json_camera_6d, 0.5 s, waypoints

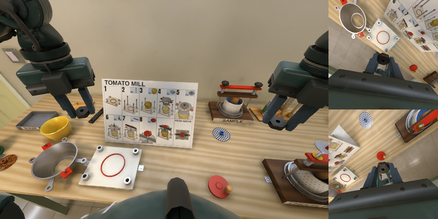R 260 26 291, 0 74 67, 87 33 -37, 34. L -208 2 325, 0 75 67, 94 -23 25, 33. Base. Head 5 42. Camera 546, 0 -74 -67
{"right": {"position": [0.260, 0.026, 0.291], "rotation": [0.493, -0.586, 0.643, 0.870, 0.329, -0.367], "gripper": 0.034}, "left": {"position": [-0.208, 0.002, 0.325], "rotation": [-0.343, -0.624, 0.702, 0.939, -0.230, 0.255], "gripper": 0.033}, "base": [0.000, 0.000, 0.000], "head": [0.086, 0.734]}

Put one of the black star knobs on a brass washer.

{"right": {"position": [0.259, 0.025, 0.291], "rotation": [0.492, -0.586, 0.643, 0.870, 0.328, -0.367], "gripper": 0.030}, "left": {"position": [-0.209, 0.002, 0.325], "rotation": [-0.343, -0.625, 0.701, 0.939, -0.230, 0.255], "gripper": 0.030}, "base": [-0.067, -0.052, 0.000], "head": [0.083, 0.734]}
